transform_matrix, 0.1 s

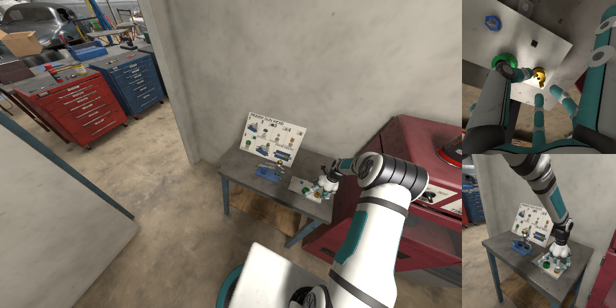R 672 -46 67, 0 0 -100, -48 -88 0, 42, tips 0 -29 146, 113 -36 129, 17 23 147, -17 23 147, -113 -37 129. Base. Camera 13 223 923, 59 31 -74, 46 -89 0
matrix: 0.879 -0.477 0.000 0.672 -0.477 -0.879 0.001 -0.046 -0.001 0.000 -1.000 0.067; gripper: 0.042; thumb: 0.000 -0.029 0.146; index: 0.113 -0.036 0.129; middle: 0.017 0.023 0.147; ring: -0.017 0.023 0.147; little: -0.113 -0.037 0.129
base: 0.000 0.000 0.000

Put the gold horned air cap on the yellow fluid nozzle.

matrix: 0.879 -0.477 0.001 0.672 -0.477 -0.879 0.000 -0.046 0.001 -0.001 -1.000 0.049; index: 0.112 -0.036 0.130; little: -0.113 -0.036 0.129
